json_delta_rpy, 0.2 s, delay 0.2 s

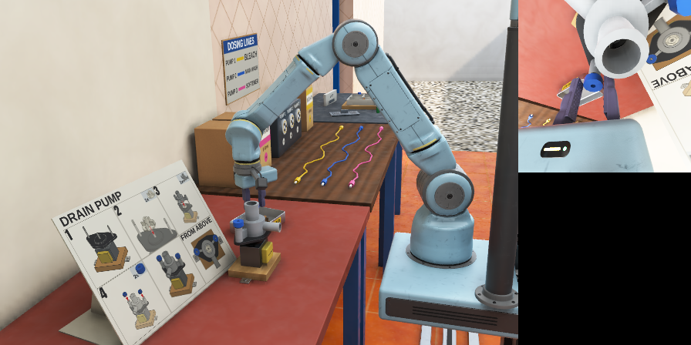R 522 105 153, 1 0 -100, 59 81 1, 33. Base. Camera 51 1283 643, 33 -89 -30, -94 -33 -5

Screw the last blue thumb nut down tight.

{"arm": {"position": {"x": -6.3, "y": -0.2, "z": -0.1}, "rotation": {"roll": -0.1, "pitch": 0.1, "yaw": 25.1}}}
